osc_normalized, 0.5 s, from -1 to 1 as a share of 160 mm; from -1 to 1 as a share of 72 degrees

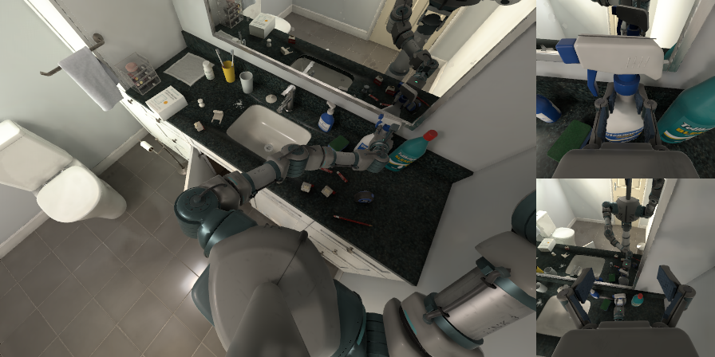R 645 -111 1706, 90 10 -41, 15 -99 8, 96. L 750 -81 1097, 96 8 -26, 8 -100 -1, 30. Base. Head 35 66. Camera 38 33 1764, 32 23 -92, 58 -82 0

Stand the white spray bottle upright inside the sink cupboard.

[0.004, -0.002, -0.001, 0.000, 0.000, 0.000, -1.00, -0.064, -0.009, 0.146, -0.002, 0.000, 0.001, 1.00, 0.000, 0.000, 0.000, 0.000, 0.000]
